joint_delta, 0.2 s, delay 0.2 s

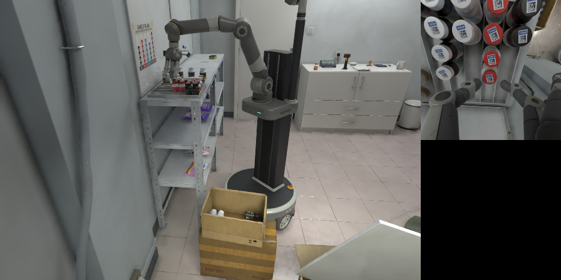R joints 0 21 -43 79 -14 97 -120, 546 -298 1207, 7 -4 -100, 67 74 2, 40, tips 0 -32 176, 30 124 158, 0 31 179, -30 124 158. Torso joints 740. Base. Camera 1325 1140 1577, -53 -72 -46, -80 60 -3

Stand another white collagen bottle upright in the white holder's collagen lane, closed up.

R412437535528430529529499t500500500i500500500m500499499r500500500 B500500500
